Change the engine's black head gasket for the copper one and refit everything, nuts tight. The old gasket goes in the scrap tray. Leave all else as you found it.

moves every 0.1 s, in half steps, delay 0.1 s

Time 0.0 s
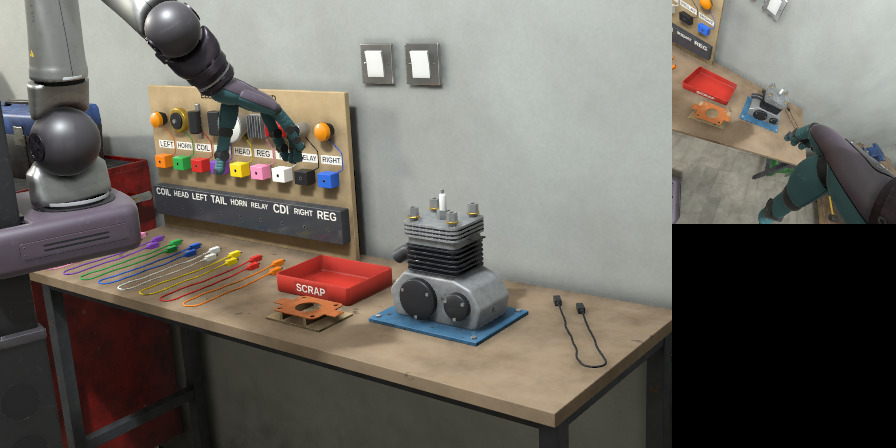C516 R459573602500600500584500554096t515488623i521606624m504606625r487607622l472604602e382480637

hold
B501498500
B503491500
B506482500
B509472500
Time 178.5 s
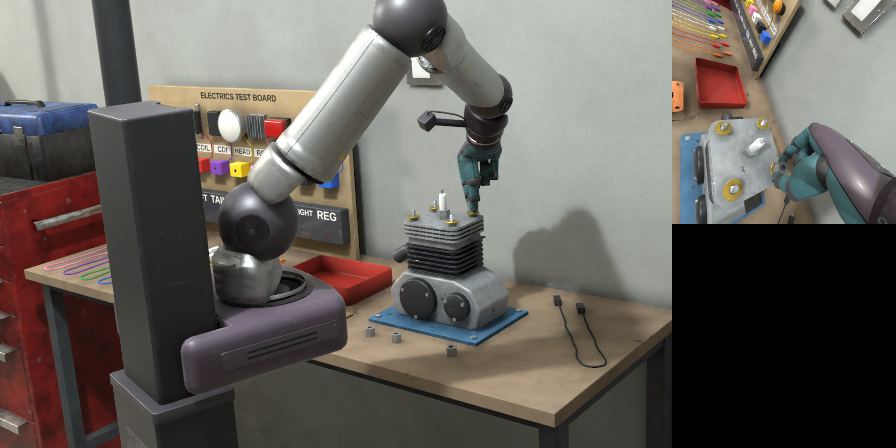C516 R548612667501600498485502599004t515533624i516560625m506545563r490542556l478541551e518523569

R501496498502354501500
R501496498501352502500
R499496498501352502500
R499498498499354502500
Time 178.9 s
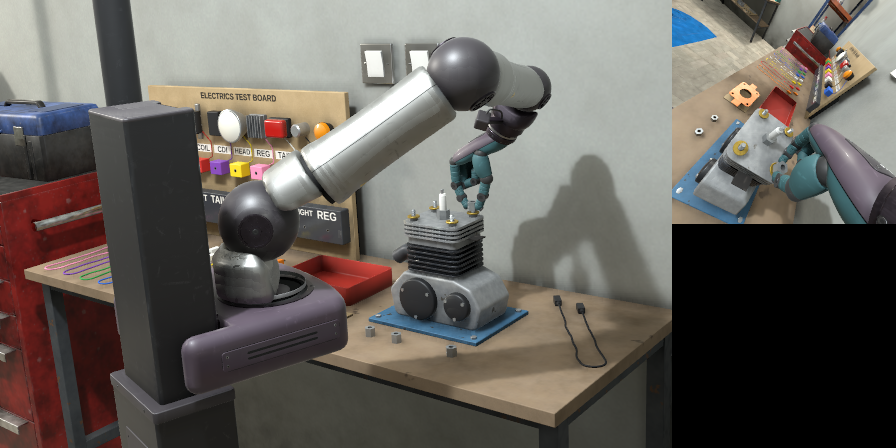C516 R549612667501600500419501558004t516533624i516560625m506545563r490542556l478541551e535543573

R499498498499382502500
R499498498499424502500
hold
hold
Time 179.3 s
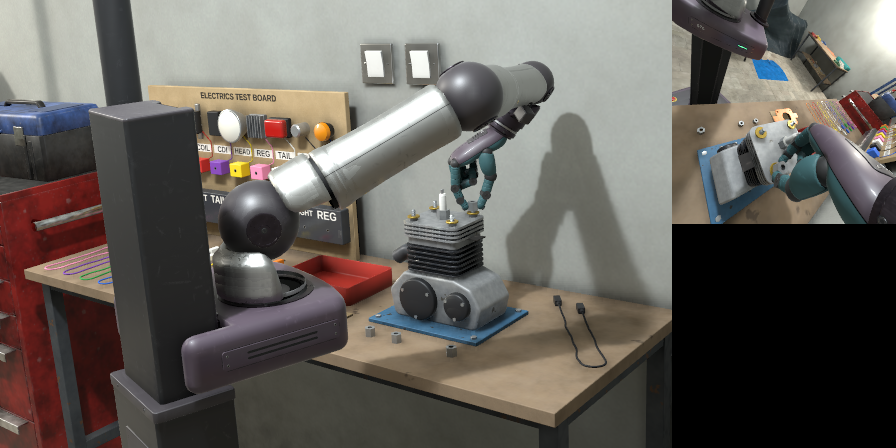C516 R549612667501600500400501502004t516533624i516560625m506545563r490542556l478541551e539553590

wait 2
Rt500513496i502488496r500501500
R499498498500502500500t500504499i501496499
R499498498500506500500t500499500i500501500r500499500
R499498498500518500500t500497500i500503500r500499500
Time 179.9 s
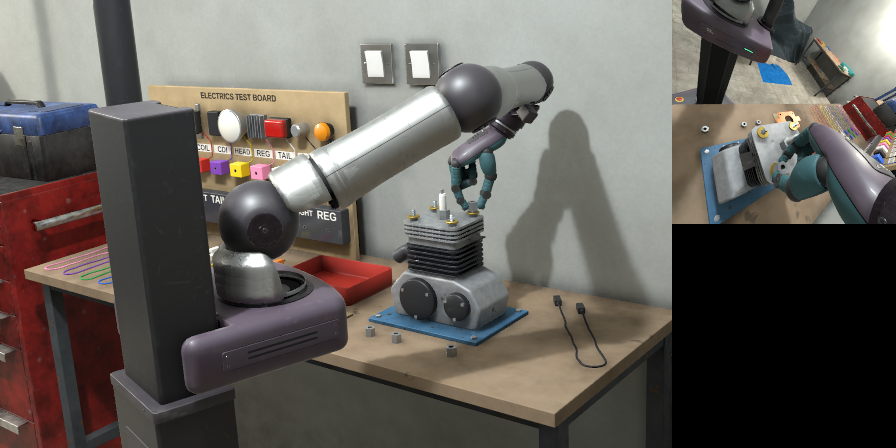C516 R549612667500600500400500499005t516533624i516561625m506545563r490543556l478541551e539554592

R499498498500554500500t500495500i500504500
R499498498500592500500
R499498496500622500500t500496500m500500502r500500502l500499501e484444386
R499496496502638499500i500502500m500499506r500500504l500499503
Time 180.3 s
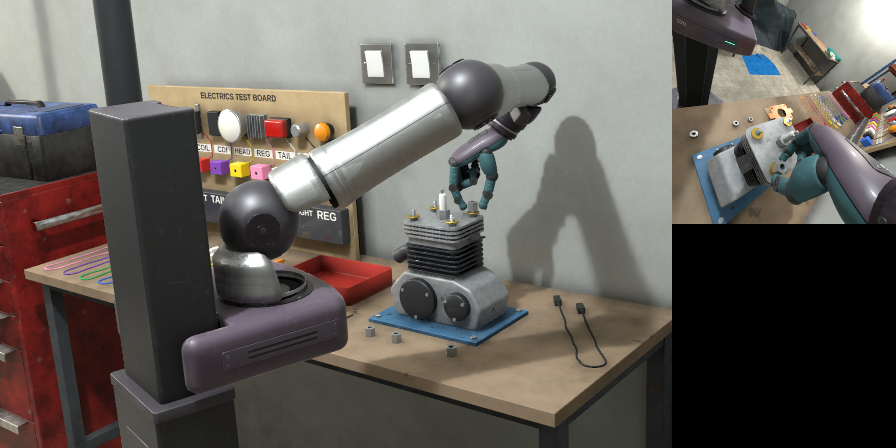C516 R549612667500600499402501521011t516528624i516565625m506545563r490542556l478541551e538551586

R499496496502642499500i499502500m500498507r500499503l501498506
R499498498502644499500m500498505r500499506
R499500498502644501500t499499500m500499504l500500502
R499500498502644499500r500500504l500500502
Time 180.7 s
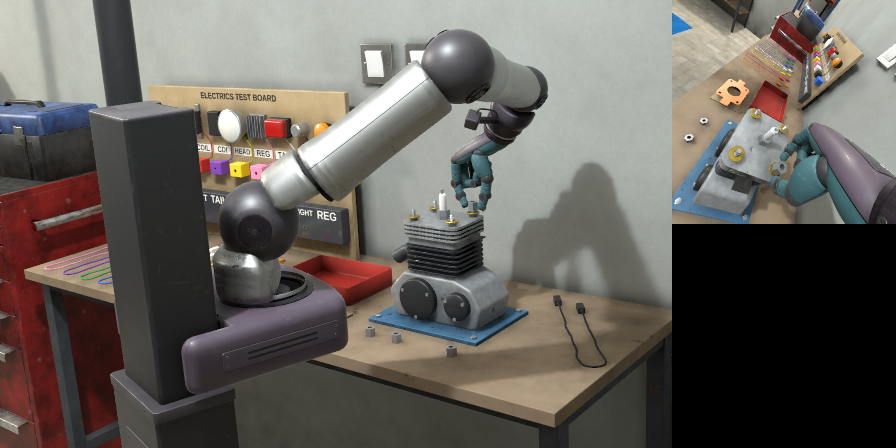C516 R549612667501600499443501582014t516526624i515567625m506543570r490541561l479539556e531538569

R499500496502640499500m500500502r500500502
R499500496501632498500m500501502r500500502l501499503
R499498496501620498500l500500502
R501496496501604498500e360428595
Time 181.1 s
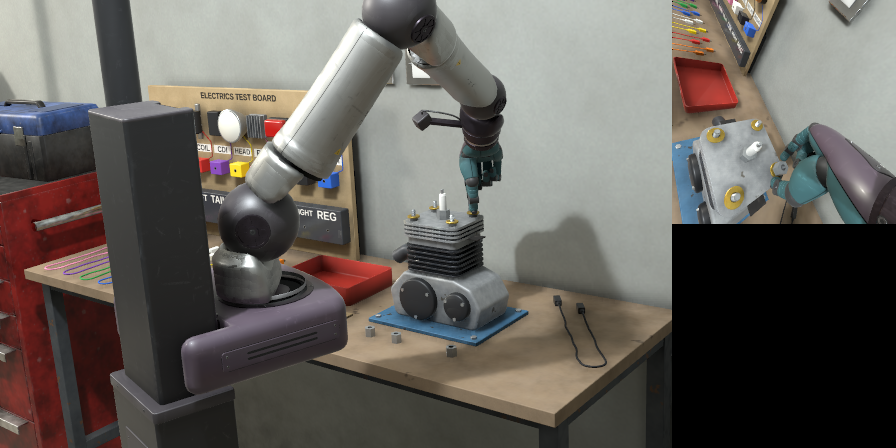C516 R549613667499600498516502599014t515526624i515568625m507542572r490540565l479539558e511518572

R501492496503592497500m500501501l500500501e379452588
R501492496501586498500e397470579
R499492498501582498500e412482573
R499494498501582498500e423492570
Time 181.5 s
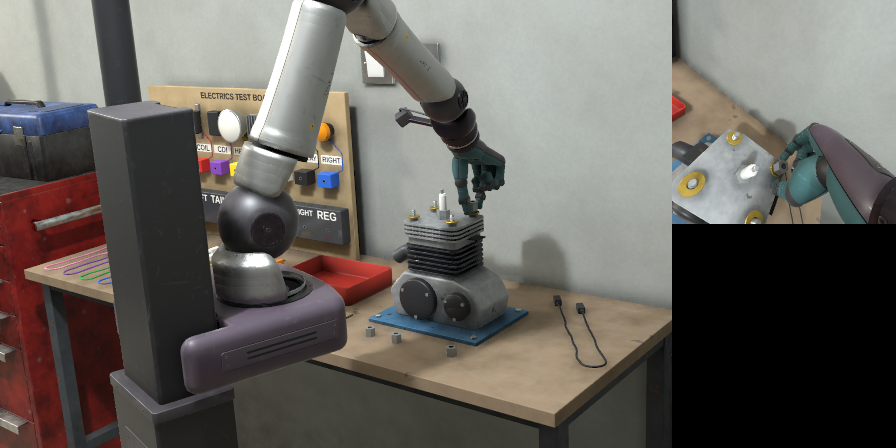C516 R549613666499600499565501576015t515526624i515567625m507543574r490540566l478539560e491509586

R499494498501582498500
R501494498499596498500
R502494499499614498500
R501496498497632497500
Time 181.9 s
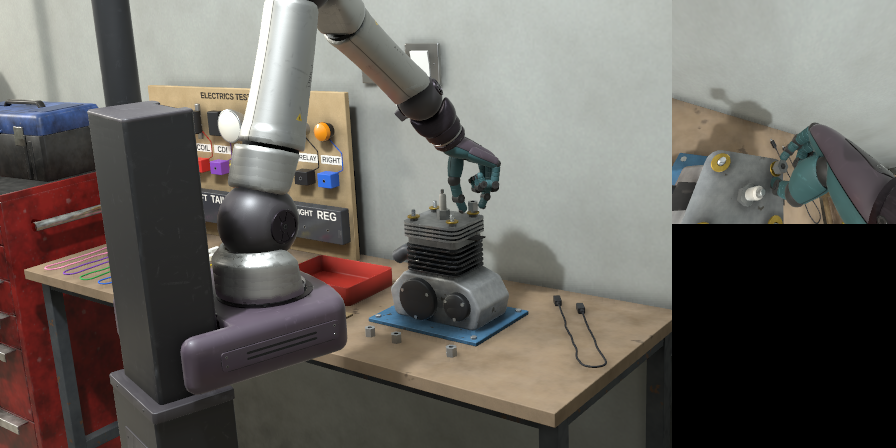C516 R549612667498600500592501540015t515526624i515567625m507544574r490540566l478539560e481508597

R499496498499640496500
R497496497497644497500
R497498497498644499500e523560603
R495500497498644501500
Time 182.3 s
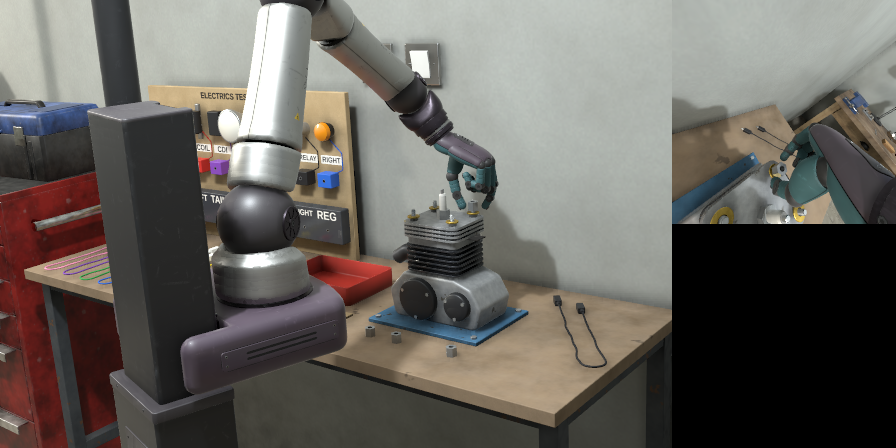C516 R549612667500600501595500468015t515526624i515567625m507544574r490540566l478539560e478513612

R495500497498642501500t500502500i500499500
R495502497498612501500t500504500i500496500
R495500497499568502500
R495500497499526502500t500504500i500496500
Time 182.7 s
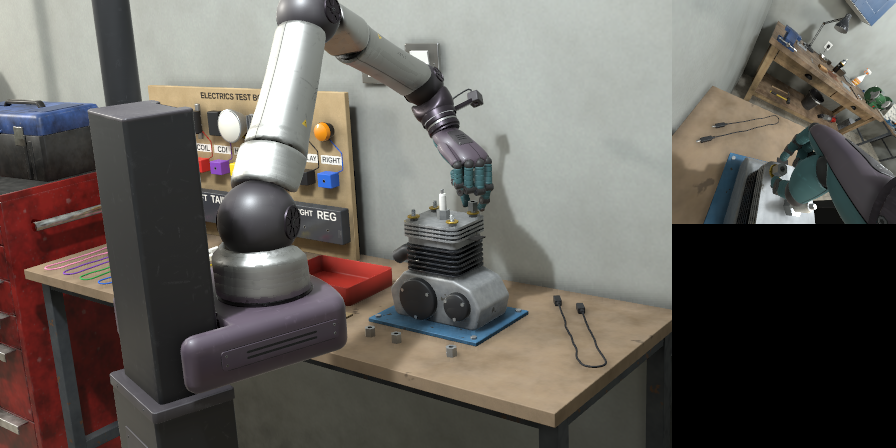C516 R549612667501600500547500412013t515527624i515566625m507544574r490540566l478539560e483523626

R497498497501498502500t500503500i500496500
R499500498501462502500t500503500i500496500
R499500498501420502500t500499500i500499500
R499500496500384500500t501505498i501496498m500500499r500500499l501500499
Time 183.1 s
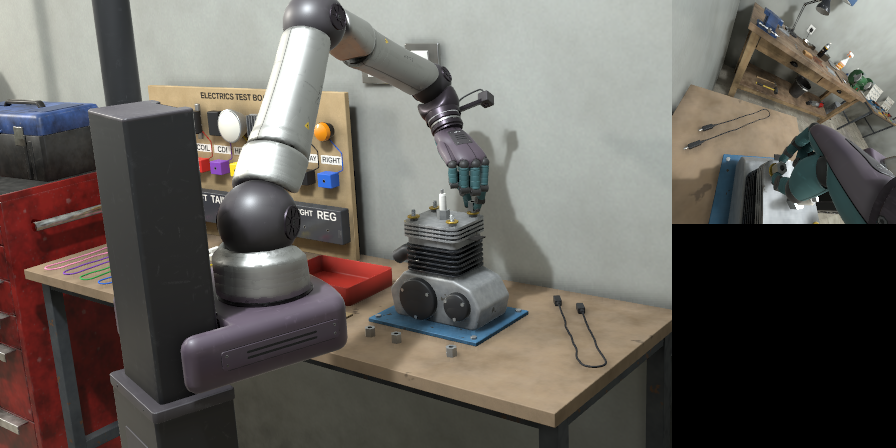C516 R549612667500600500541500409007t515531624i515562625m507544574r490540566l478539560e484525627

R499498496500364500500t501513496i502489496m500500497r500500497l501500497
R499498496500358500500t501519494i503483494
R499496498500356500500m500500497r500500497l501500497
R499496498502358499500t501518494m500500497r500500497l501500497
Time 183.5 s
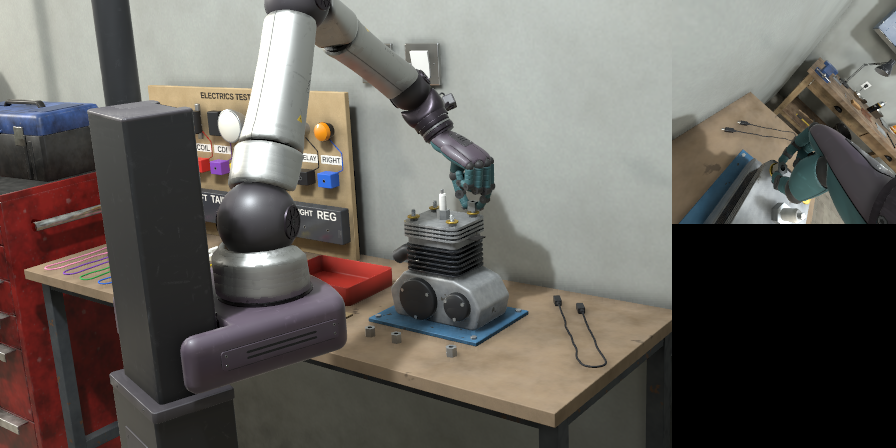C516 R549612667499600500588500453005t516532624i516560624m507544571r490540564l479539557e478515616

R497498497502360499500m500500497
R497498497502372499500m500500497r500500497l500500498
R499498496502390499500i502484494m500500497r500500497l500500498
R499498496502406499500
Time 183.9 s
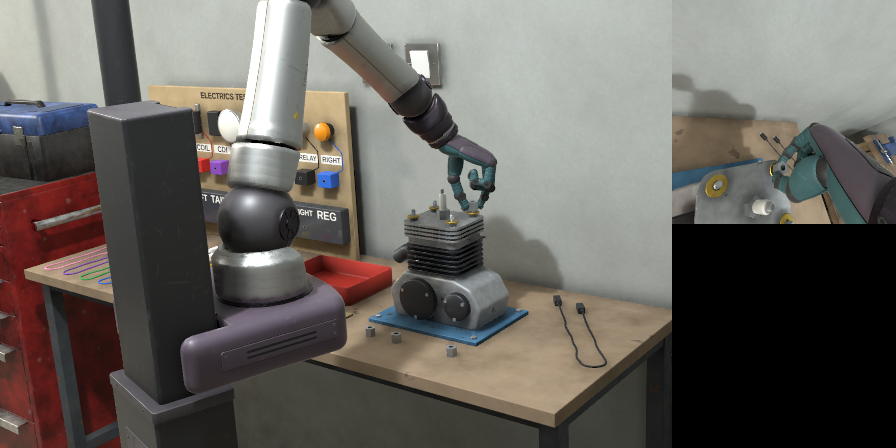C516 R549612667499600499596501527004t516533624i516560625m507544568r490540560l479539555e479508600

R501498496502416499500m500500497r500501498l500501498
R501498496502418499500
R501498496502420499500e590520418
R501498496502418499500m500501498r499501499l500501499
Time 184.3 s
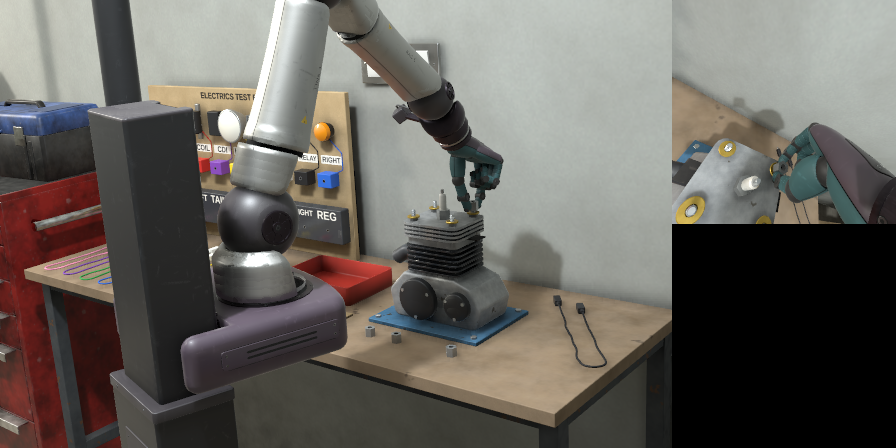C516 R549612667500600499572501570004t515533624i516560625m507544565r491541558l479540552e488508589

R499500496502408501500
R499498498502390501500
R501496498503372503500r500501499l500501499e659610406
R501494498503362503500
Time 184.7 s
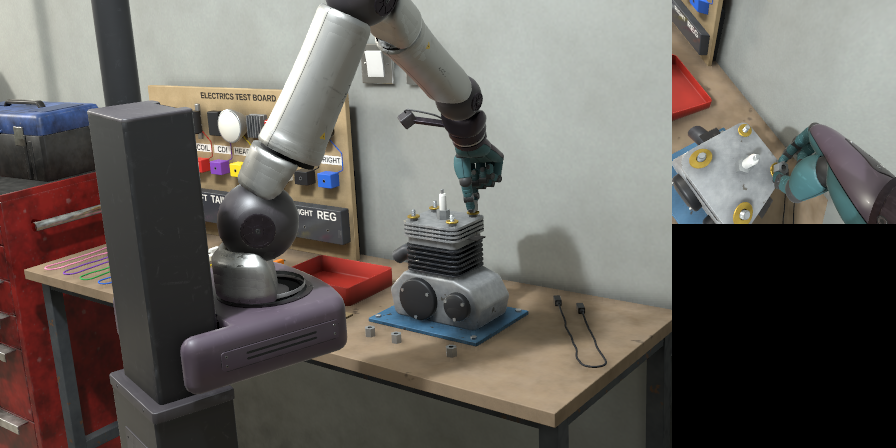C516 R548612667501600498530502595004t515533623i516560625m507545563r490541557l478541551e506515575

R501496498505358503500
R501496498503356503500
R501496498503356503500
R501496498501356502500
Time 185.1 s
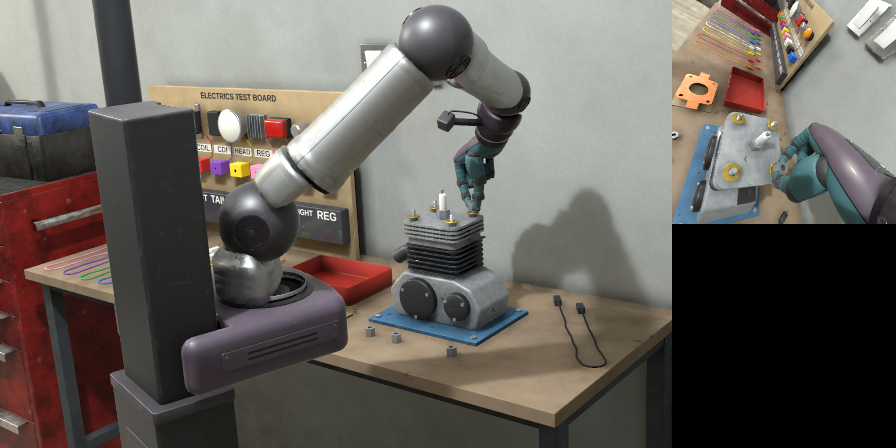C516 R549612667501600499457501590005t515533624i516560625m507545563r490542556l478542551e528534568

R499496498501356502500
R499498498501356502500
R499498498499380502500
R499498498499422502500
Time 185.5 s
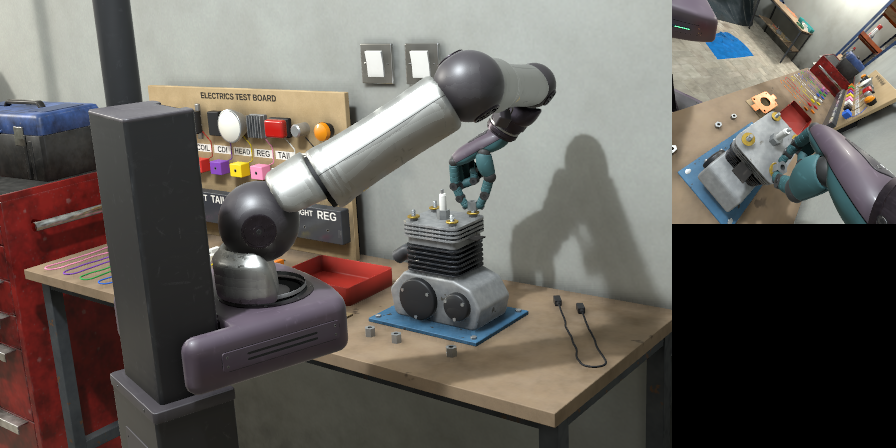C516 R549612667501600500406501533005t516533624i516560625m507545563r490542556l478542551e538550582

R499496498499462502500
hold
hold
hold
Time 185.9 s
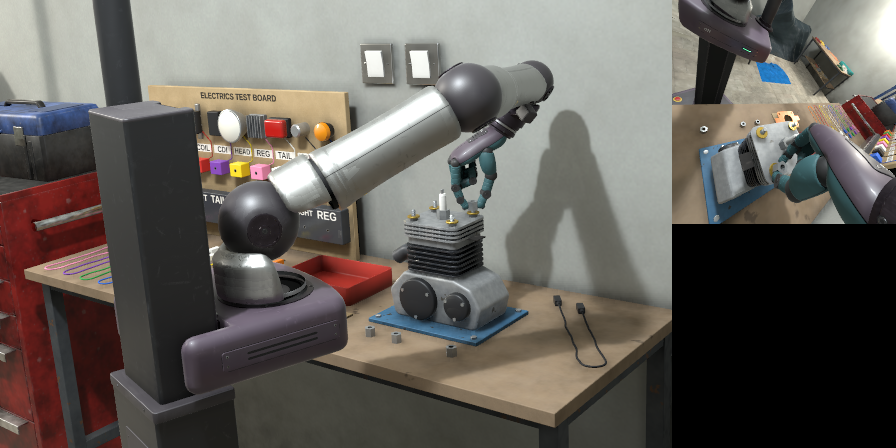C516 R549612667500600500400500499005t516533624i516560625m507545563r490542556l478542551e538554592

Rt500513496i502487496r500501500
R499498498500502500500t500504499i501496499
R499498498500506500500t500499500i500501500r500499500
R499498498500518500500t500497500i500503500r500499500
R499498498500552500500t500495500i500504500
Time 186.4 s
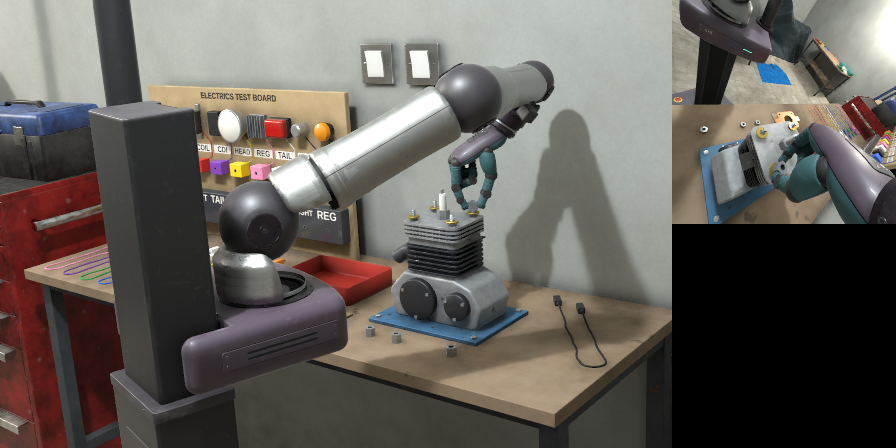C516 R549612667500600500400500500006t516532624i516561625m507545563r490543556l478542551e538554592

R499498498499592498500
R499498496499622498500m500499503r500499502l500499501e484440386
R499498496500638500500t500498500i500502500m500499507r500497503l500499503
R499498496502644501500i499502500m500498507r500499506l501498506
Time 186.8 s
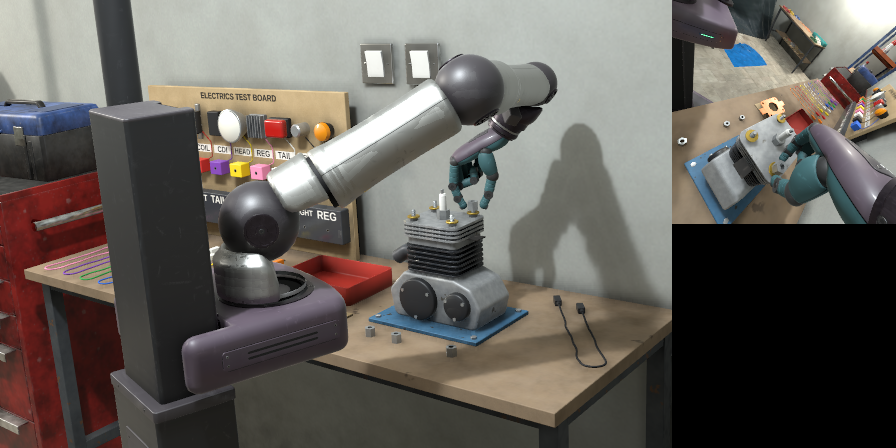C516 R549612667501600499407501538012t516528624i516565625m507545563r490542557l478541551e538549582

R499498496502646501500t499499500m499500506l500500504
R499498496502646499500m499500505r500500503l500500502
R499500496502644499500i500501500m500500502r500500502l500500502
R499502496501638498500m500500502r500500502
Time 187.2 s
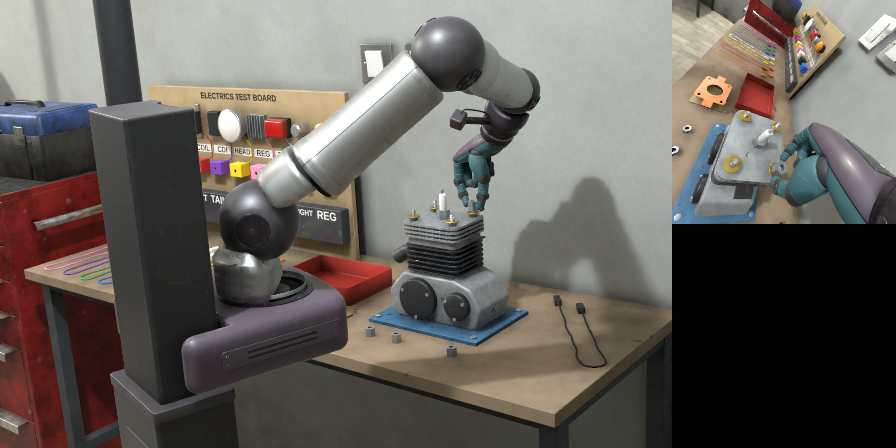C516 R549612667500600499461501592014t515526624i515567625m506543572r490540562l478540556e527533567

R499502496501632498500m500500502r500500502
R499498496501620498500r500500502l500500502
R501494496501604498500r500500502e358430596
R501492498503592497500e379454588
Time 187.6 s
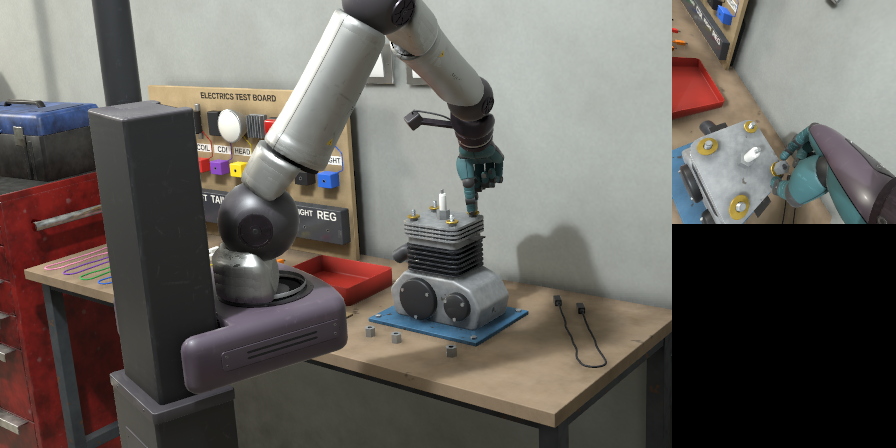C516 R548613667499600498533502595015t515526624i515568625m506543574r490540565l478540558e505514576

R501492498501586498500l501499501e397472579
R499492498501584498500e410482576
R499494498499582498500e420492573
R501494498499582498500
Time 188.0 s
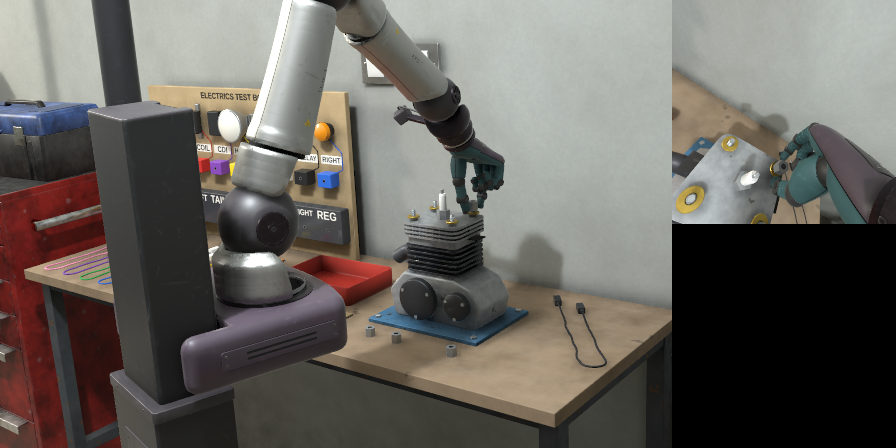C516 R549613667499600499574501568015t515526624i515568625m506543574r490540566l479539560e488508589

R501494498499596496500
R501496498499614496500
R499496498499632496500
R499496498499640496500
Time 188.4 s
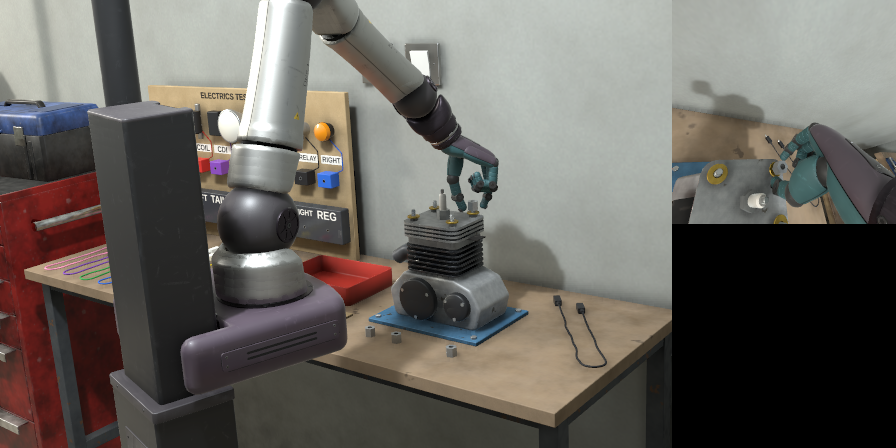C516 R549612667498600500597502524015t515526624i515568625m506543574r490540566l479539560e478509601

R499496496499644498500
R497498497498644499500
R495500497498644501500
R494500500498642501500t500501500i500498500
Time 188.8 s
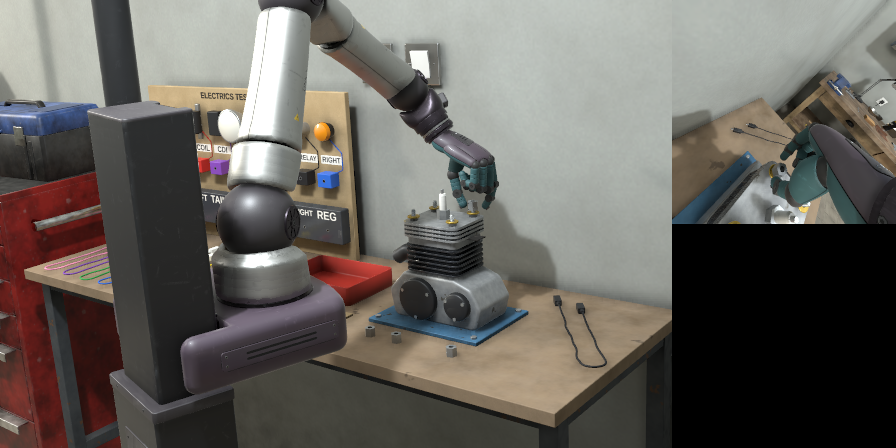C516 R549612667500600501586500449015t515526624i515568625m506543574r490540566l479539560e477515616

R495500497498612501500t500504500i500496500
R495500497499568502500i500496500
R497500497499526502500i500495500
R497500497501500502500t500503500i500495500
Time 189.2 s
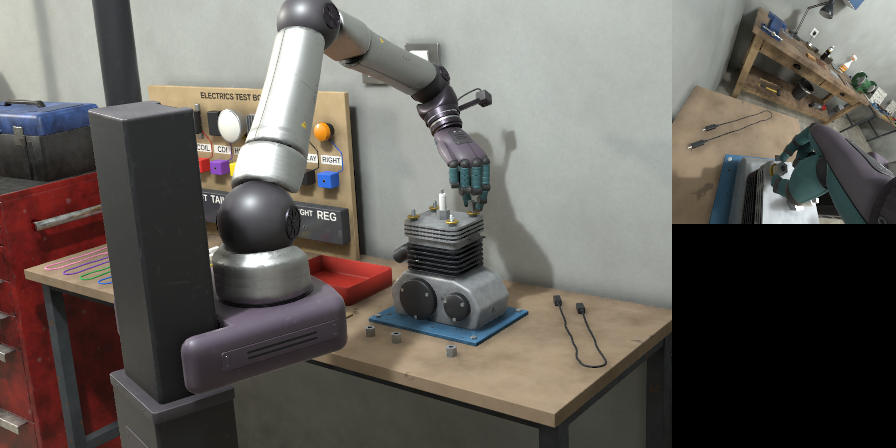C516 R549612667501600500538500407010t515529624i515565625m506543574r490540566l479539560e482526629

R499498496500460500500
R499500496500418500500t500503500i500497500
R499498496500380500500t500501500
R499498496500362500500t501508498i502490497m500500498r500500498l500500498
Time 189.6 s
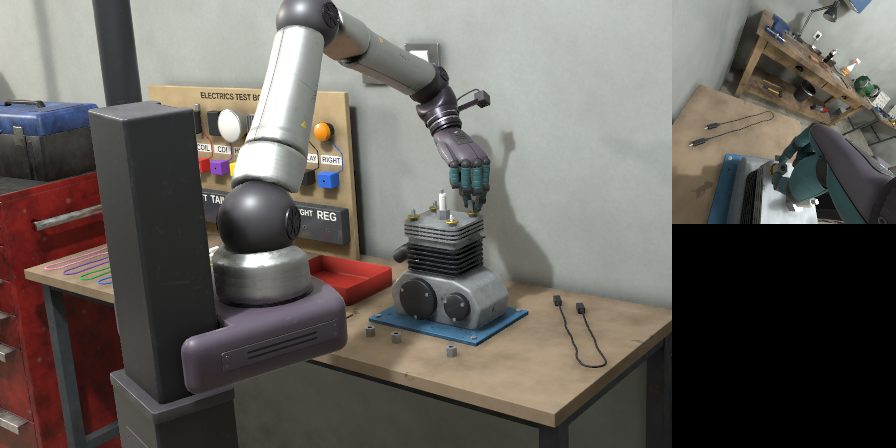C516 R549612667500600500550500413006t515531624i515561626m506543574r490540566l479539560e481524627

R499498498500354500500t501516495i503484494m500500497r500500497
R499498498500352500500t501519493i503482492m500500497l501500497
R498498499500356500500t501520493i503482493m500500497r500500497
R497498497500366500500m500500497r500500497l501501497
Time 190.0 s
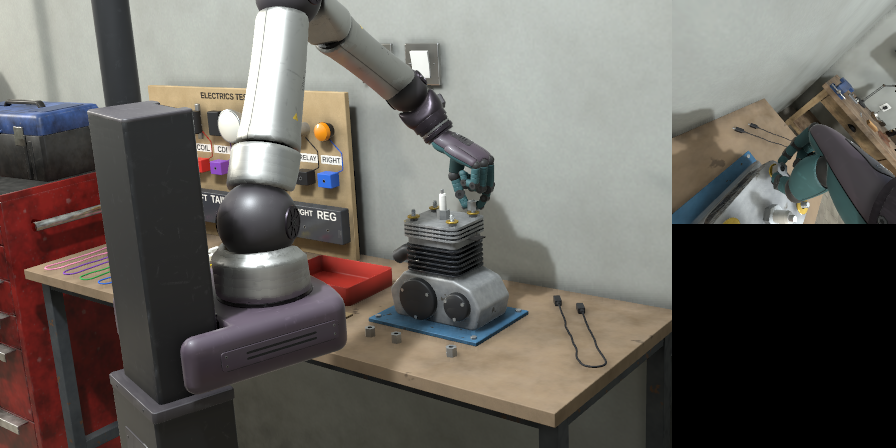C516 R549612667499600500596501472004t516532624i516559625m506543572r490540564l479539557e476513612

R497498497502378499500m500500497r500500497
R497498497502392499500m500500497r500500497l500500498
R499498496502406499500t501518494m500500497r500500497l500500498
R499498496502414499500
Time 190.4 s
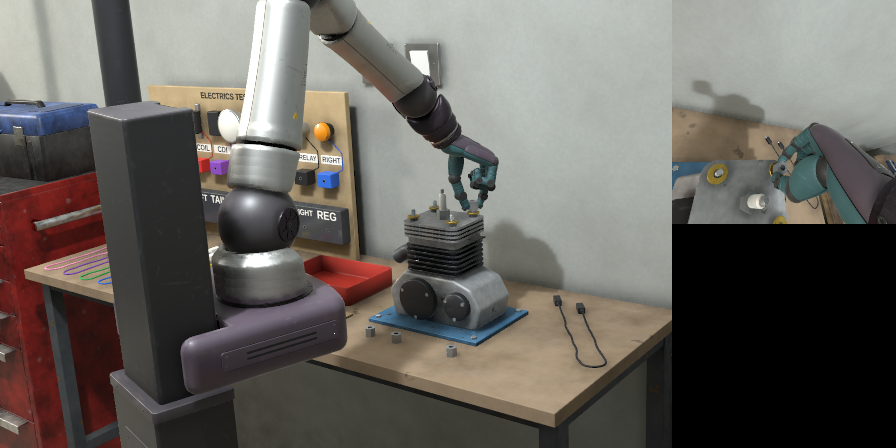C516 R549612667499600499592501540004t516533624i516560625m506544568r491540560l479540554e479508598

R499498496502418499500m500500497r499501498l500501498
R501498496502418499500t502516494m500500497e591516420
R501498496502416499500
R499500496502412501500t502515495i502483494m500501498r500501499l500501499e608540417
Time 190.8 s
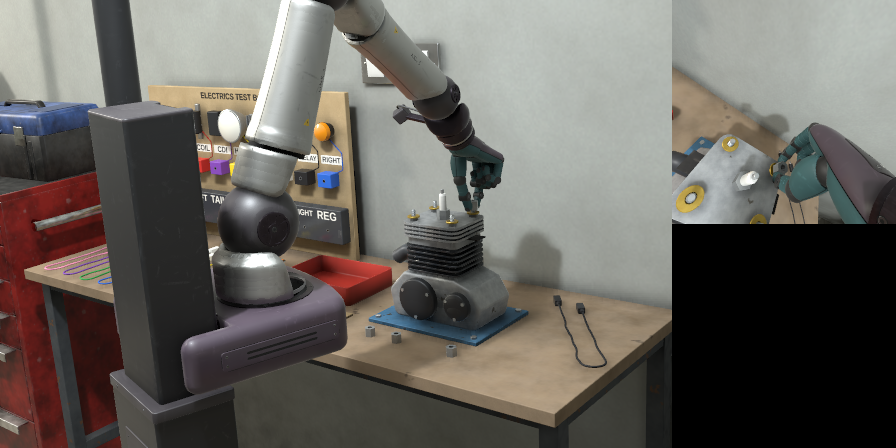C516 R549612667500600499564501577004t515533624i517560625m507544565r490540558l479540552e490509587

R499500498502396501500
R499498498503376503500t502516495m500501499r500501499
R501496498503362503500r500502499
R501496496503354503500
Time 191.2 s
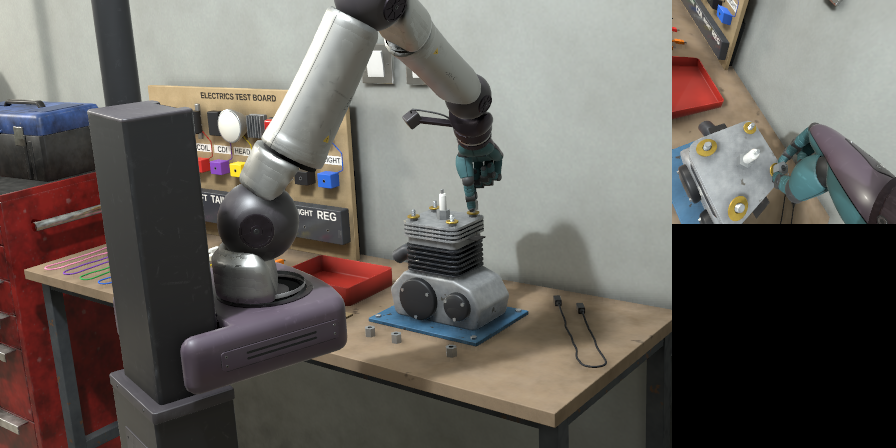C516 R548612667501600498516502599004t515533624i516559625m507545563r490541557l478541551e509516574

R501496496504352501500
R501498496502352501500t502515495i503485494
R501498496502352501500
R501498496501352502500t501514496i502486495
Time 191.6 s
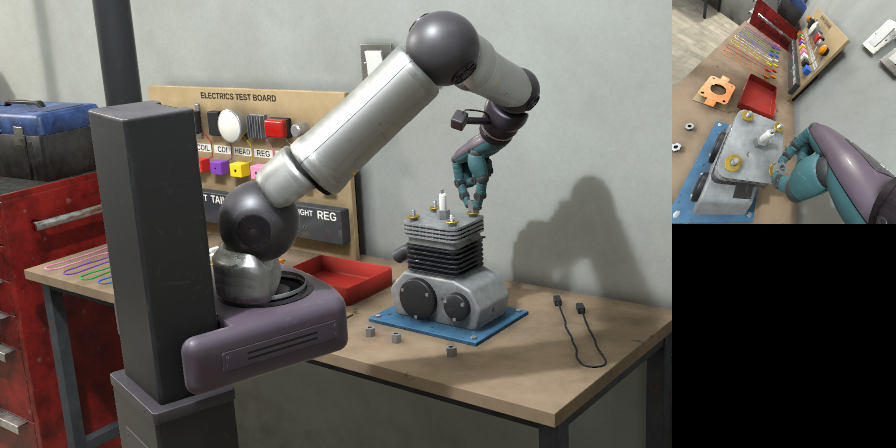C516 R549612667501600500441501580005t516532624i516559625m507545562r490543556l478541551e530536571

R501498496499350502500t501515495i502485494
R501498496499358502500t501517494i502483493
R499498498499396502500
R499498498499440502500i503482493
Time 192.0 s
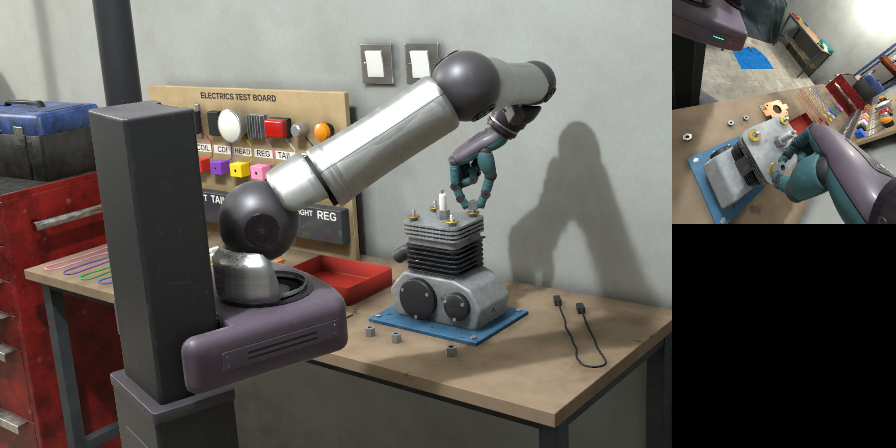C516 R549612667501600501401501513004t516533624i516560625m507545562r490543556l478541551e537550588

Rt501518494i503481493
hold
Rt502518494
Rt502517494
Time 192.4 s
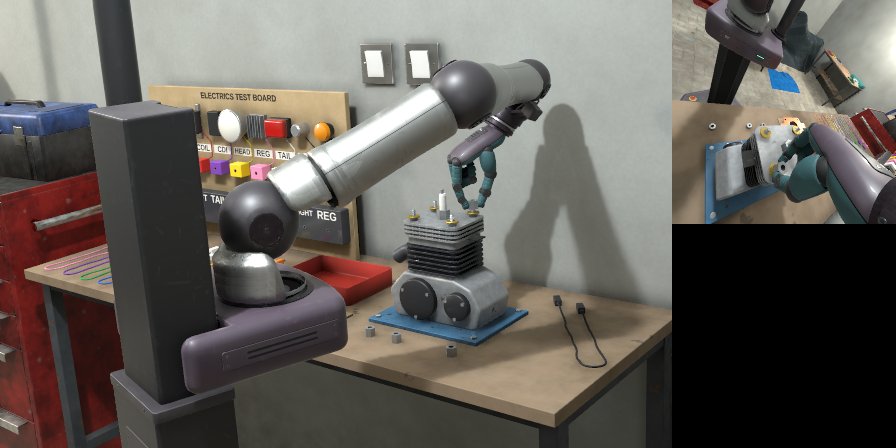C516 R549612667500600500401500487004t515533624i516560625m507545562r490543556l478541551e537553595

R499496498t502516495i503483494
R499490498t502515495
R499488498t502514495i503484494
Rt502514496
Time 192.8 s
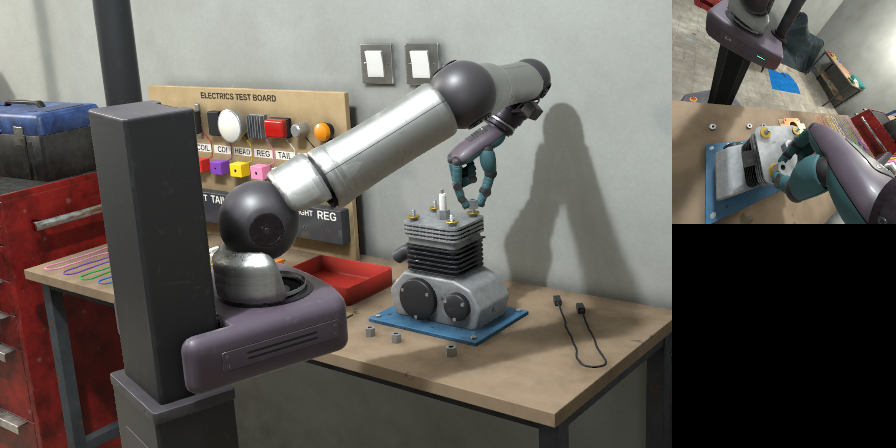C516 R549611667500600500401500487004t515533624i516560625m507545562r490543556l478541551e537553596

Rt501513496i502485495
hold
Rt502514496
Rt502513496i502486495
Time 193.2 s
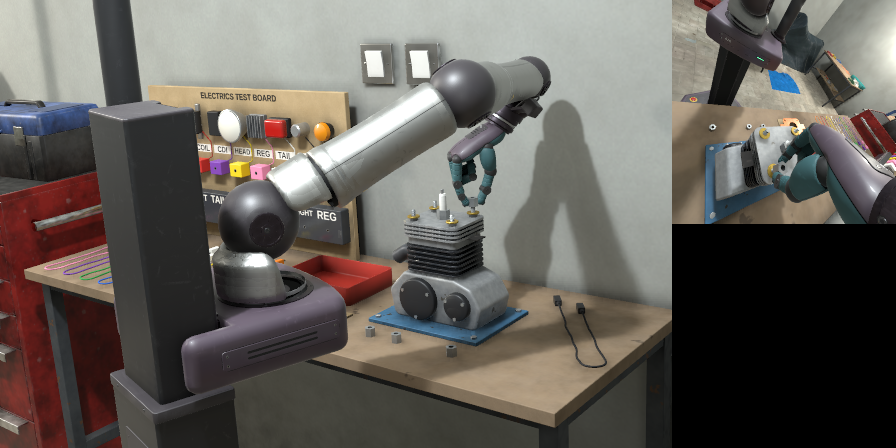C516 R549610667500600500401500487005t515533624i516560625m507545562r490543556l478541551e537553596

R499494498t502511497i502488496
R499476498t502510497i502489496
R496456493500504500500t501508498i501490497
R478438473500518500500i501491497
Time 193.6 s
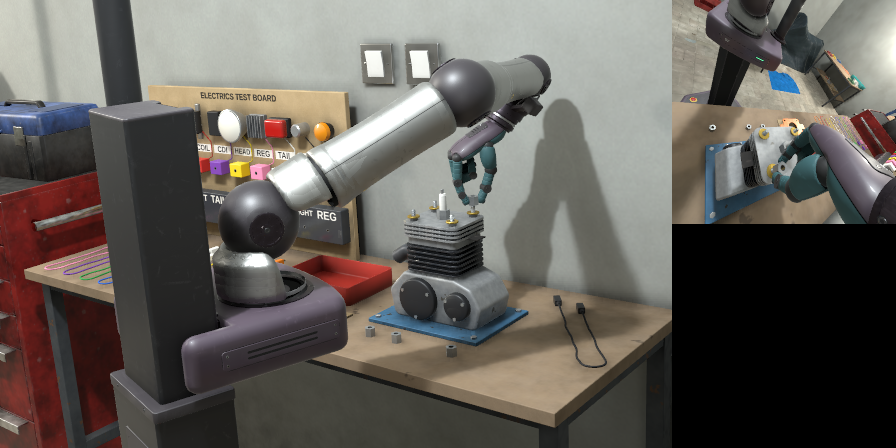C516 R549609667500600500401500487005t515532624i516560625m507545562r490543556l478541551e537553596

R457434445500538500500t501508498i501492498e485436405
R431450413500560500500t501507498i501493498e472412346
R413472391500578500500e446398314
R404496381500590500500m500500501e415392305
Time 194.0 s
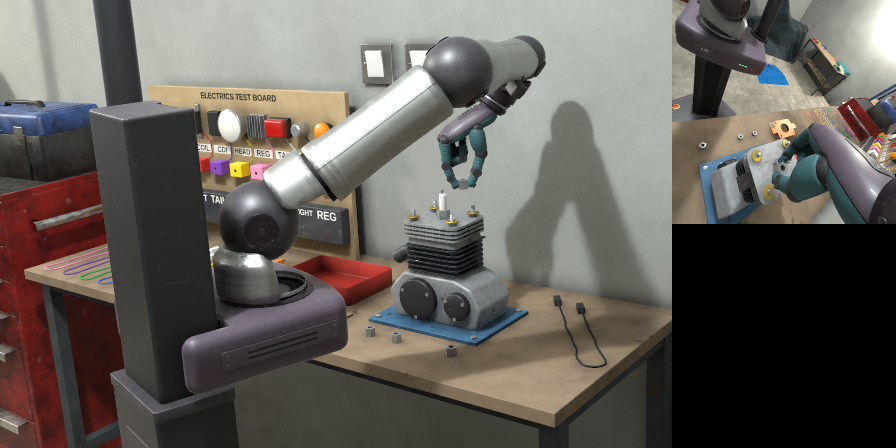C516 R542600659500600500400500507006t515532624i516560626m507545562r490543556l478541551e534544584

R402516381501596502500
R411542391501592502500
R423570406501584502500i501493498r500500501
R442604429501564502500m500500501l500500501
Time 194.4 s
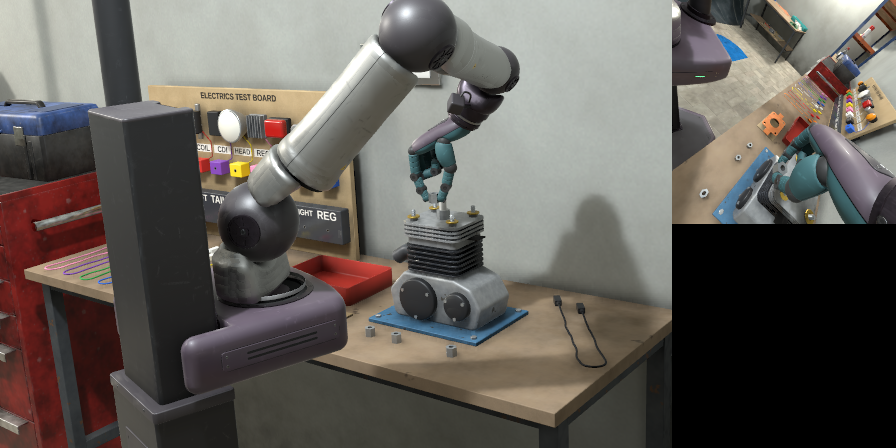C516 R528602641501600500416500555006t515532624i516560626m507545563r490543556l478541551e519527555

R458632451501544502500
R476650471501528502500
R488658485500520500500
R494660493500518500500
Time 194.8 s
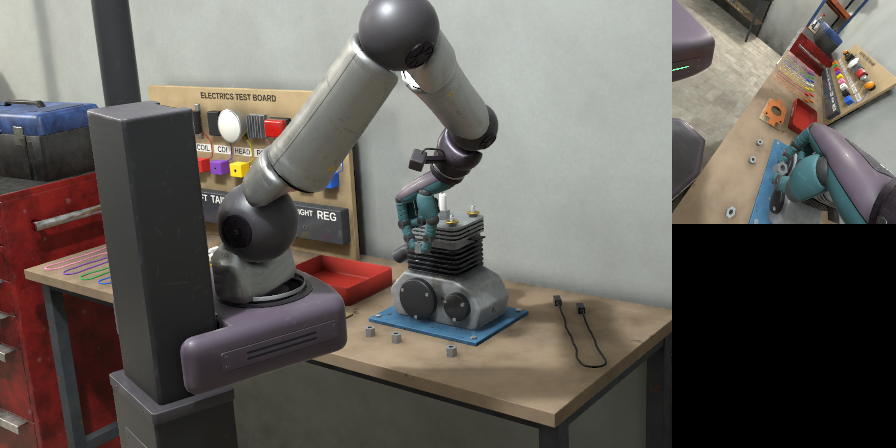C516 R521623633500600500433500574005t515532624i516560626m507545564r490543557l478541552e513525546

R495658497499518498500
R496650499499516498500
R498636499499514498500
R498612499
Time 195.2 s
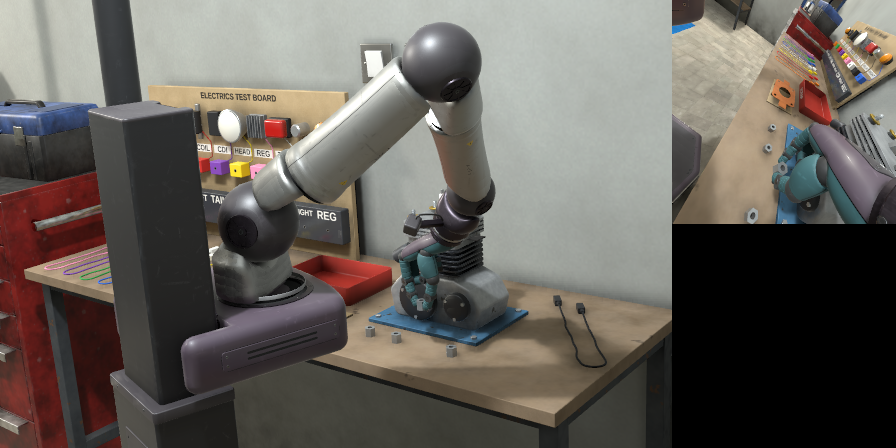C516 R521648633500600500440500580005t515532624i516560626m507545564r490543557l478541552e525536549

R498586499
R498556499
R498536499500502500500
hold
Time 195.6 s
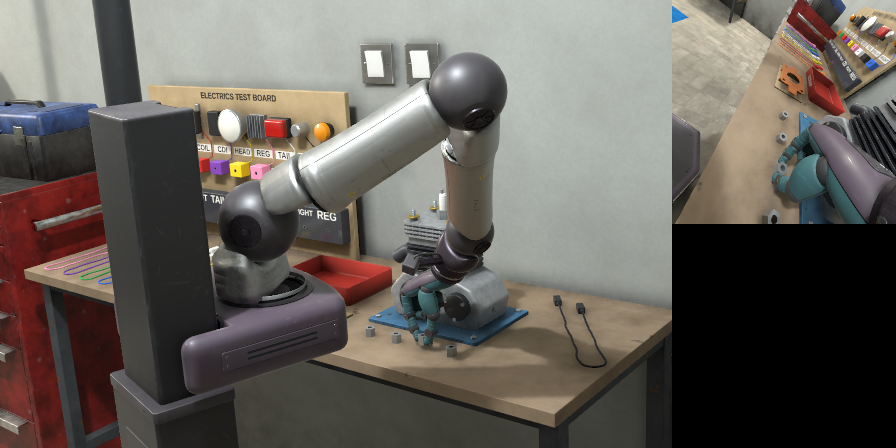C516 R521662633500600500443500582005t515532624i516560626m507545564r490543557l478541552e534546552

hold
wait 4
R498500501
R499500502
hold
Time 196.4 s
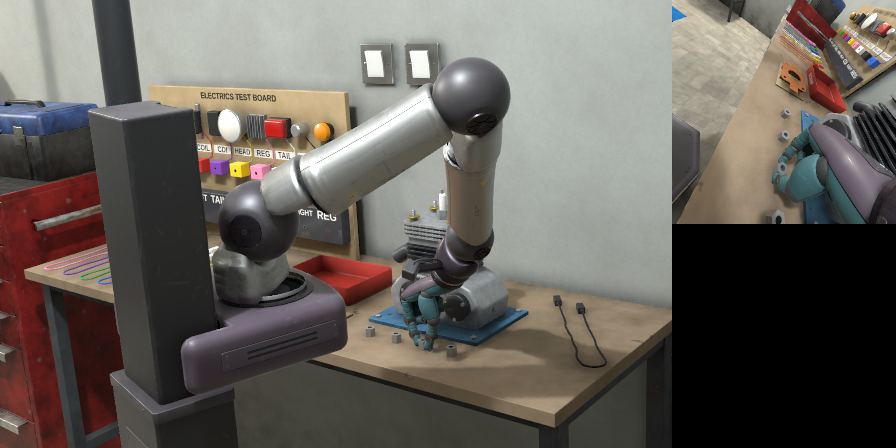C516 R521664633499600500443500582005t515532624i516560626m507545564r490543557l478541552e535548552

hold
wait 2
Rt501503499i501497499
Rt500501500i500499500
Rt500498500i500502500
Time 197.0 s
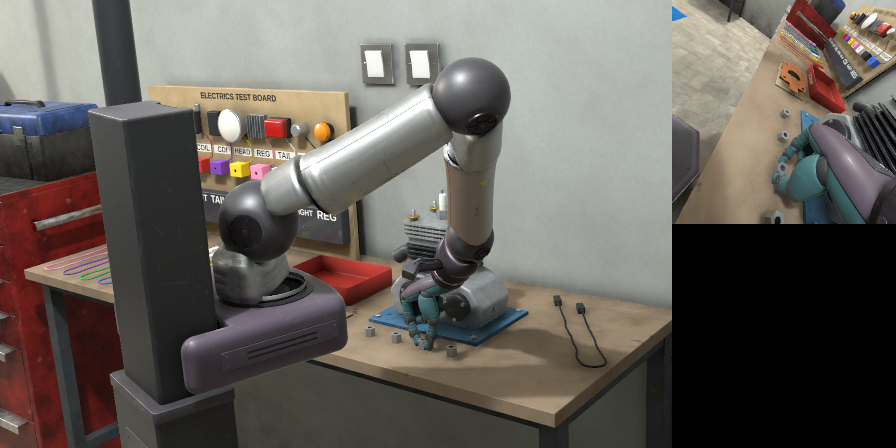C516 R521664633499600500443500582006t515531624i516560625m507545564r490543557l478541552e535548553

Rt500496500i499505500
Rt500494500i499509500m500500502r500500502l500500502
Ri499509500m500498504r500498503l501498503
Rt500498500i499508500m500499503r500499503l500499502
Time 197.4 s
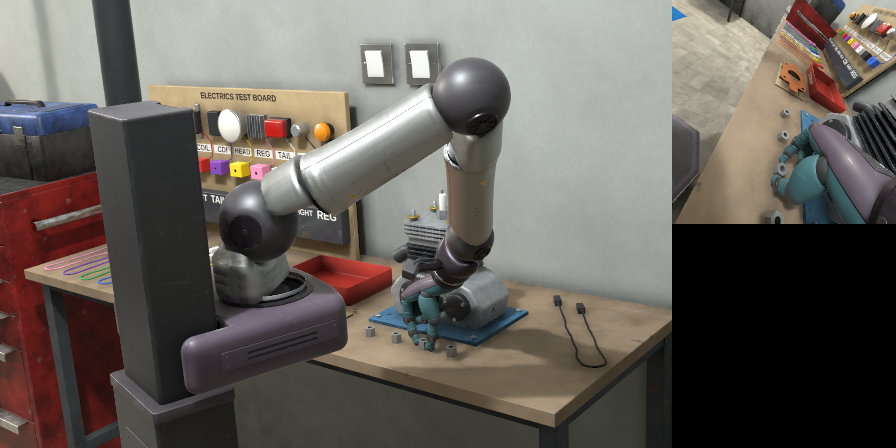C516 R521664633499600500443500582012t515527624i515564625m507545564r490543558l478541552e535548553

Ri500506500m500498505r500497504l501498503
Rr500498504l501498503
Ri500501500m499501506
Rt500504500i500497500r500501503l500500503
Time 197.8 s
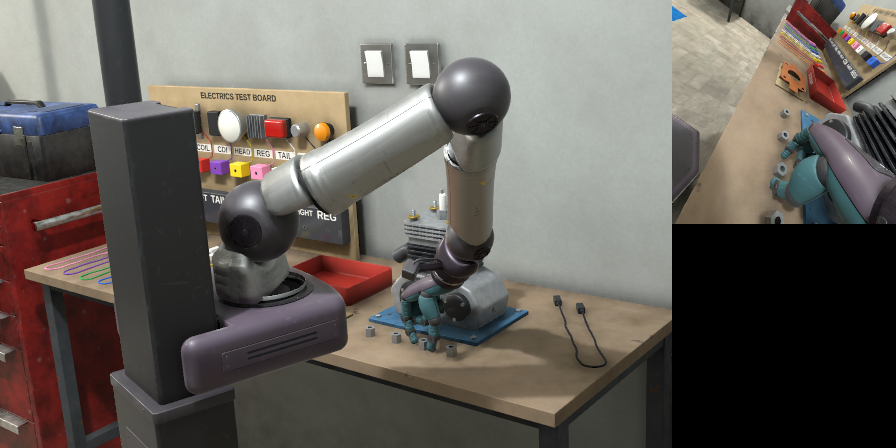C516 R521664633499600500443500582017t515525624i515572625m507542570r490540563l479539556e535548553

Rt501508499i501492499m500501500r500501500l500501500
Rm500500497r500501497l501501498
Ri500494499
Rt499494501i499502501m500500502r500500502l500500502
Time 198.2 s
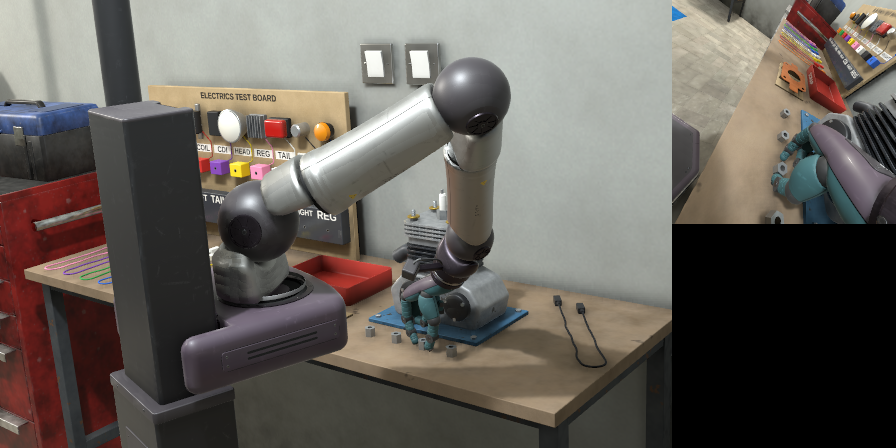C516 R521664633499600500443500582009t516531624i516566625m506543572r490540563l479539557e535548553

Rm500500502r500499503
R499496498m500500502
R499482498i500502500m500500502r500500502
R498464499t500499500
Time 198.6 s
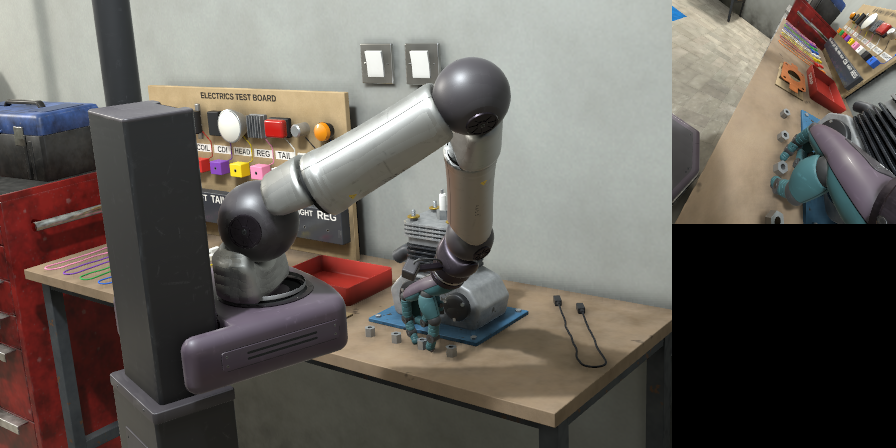C516 R521664633499600500443500582014t515526625i515568625m506543572r491540565l479539559e535548553

R498450499
R498448499
R500462500
hold
